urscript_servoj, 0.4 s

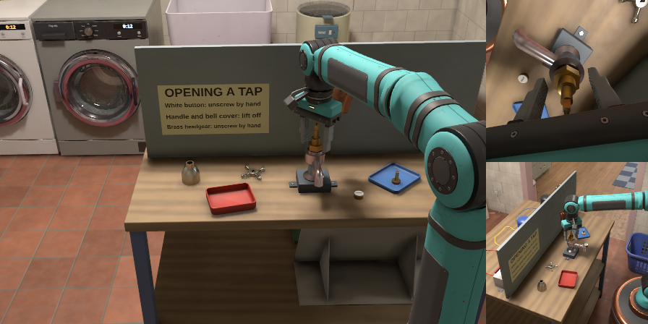R joints 8 -5 103 0 82 60, 596 -75 980, 0 0 -100, 93 37 0, 58. Camera -412 582 1646, 78 -35 -52, -42 -91 -2
servoj([0.1391, -0.0953, 1.8045, -0.0016, 1.4298, 1.0500])
rq_move(120)

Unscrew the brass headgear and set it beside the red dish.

servoj([0.1405, -0.0947, 1.8045, 0.0010, 1.4282, 2.0682])
